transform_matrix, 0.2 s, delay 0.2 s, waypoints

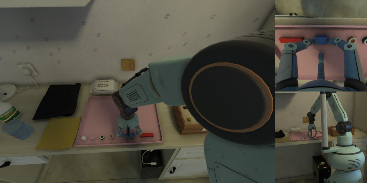R 354 232 31, -1 -1 -100, 49 87 -1, 49, tips 0 -33 147, 28 17 147, -28 16 147. Base. Head -3 46. Camera 56 206 617, 70 -3 -72, -5 -100 0
matrix: -0.869 0.495 -0.006 0.354 0.495 0.869 -0.005 0.232 0.003 -0.007 -1.000 0.031; gripper: 0.049; thumb: 0.000 -0.033 0.147; index: 0.028 0.017 0.147; middle: -0.028 0.016 0.147
base: 0.000 0.000 0.000
head: -0.049 0.798

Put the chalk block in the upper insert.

matrix: -0.869 0.495 -0.005 0.354 0.495 0.869 -0.005 0.231 0.002 -0.007 -1.000 0.024; gripper: 0.043; thumb: 0.000 -0.029 0.147; index: 0.023 0.014 0.146; middle: -0.024 0.014 0.146
head: -0.060 0.800
